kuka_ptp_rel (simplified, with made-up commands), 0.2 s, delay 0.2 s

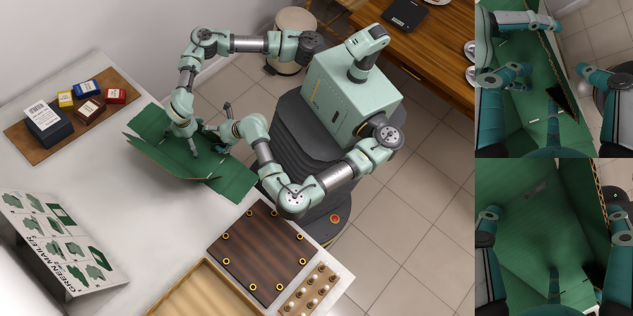R joints 87 36 -94 87 133 -117 -54, 507 -230 24, -19 -9 -98, -80 59 11, 142, tips 0 -82 146, 72 42 147, -71 42 146. L joints 84 8 -89 111 -139 76 -70, 429 -162 77, 22 -53 -82, -91 -41 1, 70, tips 0 43 147, 37 -21 146, -37 -23 146. Torso joints 258. Base. Camera 953 569 1489, -33 -38 -86, -86 50 11

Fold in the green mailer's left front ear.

R: GRIP(133.4)
L: PTP_REL {A1 -0.44, A2 4.83, A3 2.35, A4 4.46, A5 0.34, A6 2.13, A7 5.41}
L: GRIP(68.7)
L: SET_middle({middle_x 0.4, middle_y 0.9, middle_z 0.1})
